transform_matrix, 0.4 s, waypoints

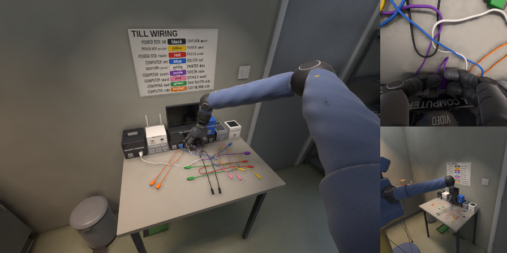R 904 -296 833, 19 15 -97, 0 99 15, 9, tips 0 -18 159, 15 9 161, -15 18 160. Base. Head -17 32. Camera 142 -32 1501, 81 -24 -54, -29 -96 0
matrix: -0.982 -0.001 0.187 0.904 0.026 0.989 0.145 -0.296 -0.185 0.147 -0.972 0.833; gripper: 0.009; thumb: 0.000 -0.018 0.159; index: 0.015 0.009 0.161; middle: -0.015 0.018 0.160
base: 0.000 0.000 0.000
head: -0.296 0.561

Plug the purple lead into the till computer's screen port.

matrix: -0.982 0.001 0.188 0.912 0.029 0.989 0.144 -0.296 -0.186 0.147 -0.972 0.833; gripper: 0.000; thumb: 0.000 -0.003 0.150; index: 0.015 -0.005 0.153; middle: -0.015 0.005 0.154
